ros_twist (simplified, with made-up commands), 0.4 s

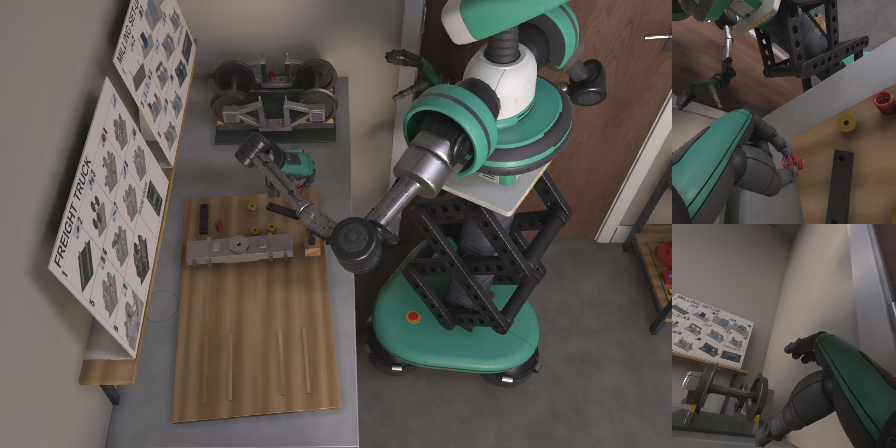R 363 -97 91, 70 69 -15, 29 -9 95, 96, tips 15 -12 123, 21 106 124, 4 106 125, -13 107 122, -28 104 102. L 352 339 52, 17 -12 -98, 56 83 0, 4, tips 15 -33 124, 17 -58 126, 6 -44 70, -10 -40 62, -21 -40 55. Base. Camera -365 1139 1299, 37 -48 -79, -80 -60 -1

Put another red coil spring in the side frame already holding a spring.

right_twist: {linear: {x: 0.000, y: 0.000, z: 0.000}, angular: {x: 0.00, y: 0.00, z: 0.00}}
right_gripper: {position: 0.096}
right_thumb: {thumb_x: 0.000, thumb_y: 0.000, thumb_z: 0.000}
right_index: {index_x: 0.000, index_y: 0.000, index_z: 0.000}
right_middle: {middle_x: 0.000, middle_y: 0.000, middle_z: 0.000}
right_ring: {ring_x: 0.000, ring_y: 0.000, ring_z: 0.000}
right_little: {little_x: 0.000, little_y: 0.000, little_z: 0.000}
left_twist: {linear: {x: 0.088, y: -0.089, z: 0.139}, angular: {x: -0.01, y: 0.03, z: 0.41}}
left_gripper: {position: 0.000}
left_thumb: {thumb_x: 0.000, thumb_y: 0.000, thumb_z: 0.000}
left_index: {index_x: 0.000, index_y: 0.000, index_z: 0.000}
left_middle: {middle_x: 0.000, middle_y: 0.000, middle_z: -0.009}
left_ring: {ring_x: 0.000, ring_y: -0.002, ring_z: -0.008}
left_little: {little_x: 0.000, little_y: -0.003, little_z: -0.007}
cmd_vel: {linear: {x: 0.000, y: 0.000}, angular: {z: 0.000}}
